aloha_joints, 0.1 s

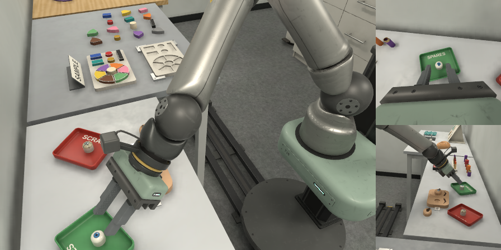R joints -141 -37 -119 110 -92 22 -111, 664 98 60, 69 18 -70, 25 -97 0, 38. Torso joints 345. Camera 619 379 513, -27 -68 -68, -93 37 0
[-2.461, -0.642, -2.083, 1.916, -1.601, 0.383, -1.937, 0.34, 0.345]

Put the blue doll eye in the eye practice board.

[-2.465, -0.649, -2.087, 1.910, -1.604, 0.385, -1.936, 0.34, 0.345]
